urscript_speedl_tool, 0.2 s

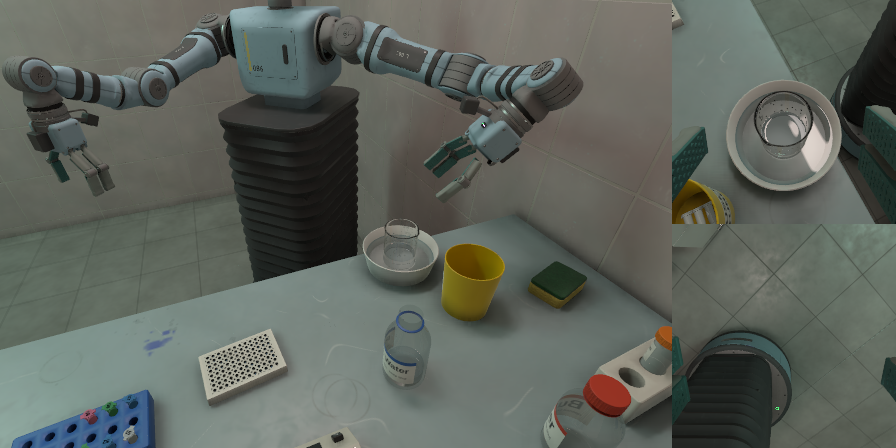R -562 367 696, 0 100 0, -91 0 42, 120. L 182 324 599, -67 74 6, 8 0 100, 98. Camera 533, -2 57 82, 100 3 0

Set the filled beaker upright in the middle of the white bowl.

halt
